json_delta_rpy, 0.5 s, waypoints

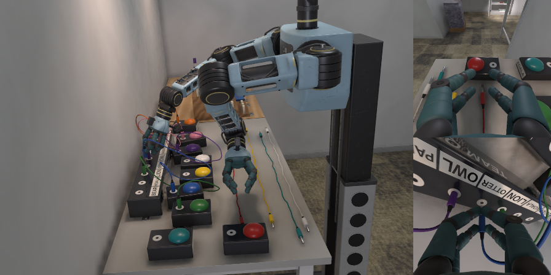R 615 -115 130, 45 27 -85, -51 86 1, 0, tips 19 -7 130, 19 5 130, -19 12 131, -19 -13 131. L 295 204 128, 0 85 -53, 100 0 0, 21, tips 19 19 131, 19 -19 131, -19 -19 131, -19 19 131. Base. Camera 355 1197 705, 3 -92 -38, -100 0 -8

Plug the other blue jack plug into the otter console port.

{"right": {"position": {"x": 0.0, "y": 0.0, "z": -14.0}, "thumb": {"thumb_x": 0.0, "thumb_y": 4.4, "thumb_z": -1.8}, "index": {"index_x": 0.0, "index_y": -7.4, "index_z": -3.6}, "middle": {"middle_x": 0.0, "middle_y": -9.5, "middle_z": -3.7}, "ring": {"ring_x": 0.0, "ring_y": 9.3, "ring_z": -3.3}}, "left": {"position": {"x": -0.3, "y": -0.2, "z": 0.3}, "rotation": {"roll": -0.3, "pitch": 0.0, "yaw": 0.5}, "thumb": {"thumb_x": 0.0, "thumb_y": 0.7, "thumb_z": 0.0}, "index": {"index_x": 0.0, "index_y": -0.5, "index_z": 0.1}, "middle": {"middle_x": 0.0, "middle_y": -0.5, "middle_z": -0.2}, "ring": {"ring_x": 0.0, "ring_y": 0.7, "ring_z": -0.7}}, "base": {"forward": 0.0, "left": -0.2, "turn_left": 0.0}}
